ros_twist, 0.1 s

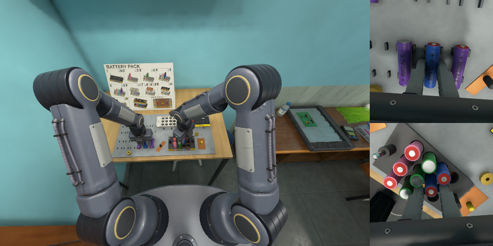R 419 -8 73, 0 0 -100, 72 -70 0, 23. L 425 214 22, 0 0 -100, 1 -100 0, 18. Base. Camera 46 -1 742, 58 -2 -81, -3 -100 0

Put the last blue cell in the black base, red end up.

right_twist: {linear: {x: 0.000, y: 0.000, z: 0.000}, angular: {x: 0.00, y: 0.00, z: 0.00}}
right_gripper: {position: 0.032}
left_twist: {linear: {x: 0.000, y: 0.000, z: 0.000}, angular: {x: 0.00, y: 0.00, z: 0.00}}
left_gripper: {position: 0.000}
cmd_vel: {linear: {x: 0.000, y: 0.000}, angular: {z: 0.00}}
